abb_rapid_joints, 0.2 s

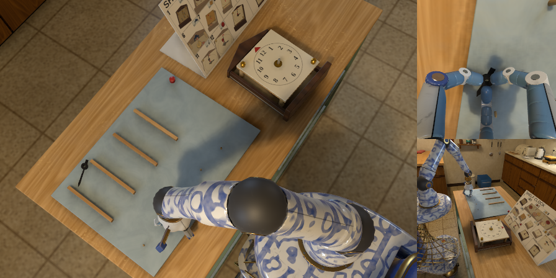R joints -38 34 -14 119 17 29 28, 421 174 16, 0 0 -100, 96 -29 0, 14, tips 0 -14 132, 13 7 132, -13 8 132. Torso joints 516. Base. Camera 209 279 1213, 22 -28 -93, -82 -57 -3
MoveAbsJ [-37.8,34.3,-14.3,118.6,16.9,28.9,28.0], vmax, fine, tool0;
g_MoveTo 13.8;
Set_thumb [0.0,-14.4,132.0];
Set_index [13.4,7.4,132.4];
Set_middle [-12.9,7.5,132.3];
Set_torso [515.5];
Set_base [0.0,0.0,0.0];

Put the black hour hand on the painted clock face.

MoveAbsJ [-38.1,33.3,-14.7,118.6,16.4,29.8,28.3], vmax, fine, tool0;
g_MoveTo 0.0;
Set_thumb [0.0,-9.4,129.0];
Set_index [4.9,3.4,126.8];
Set_middle [-5.4,3.0,127.7];
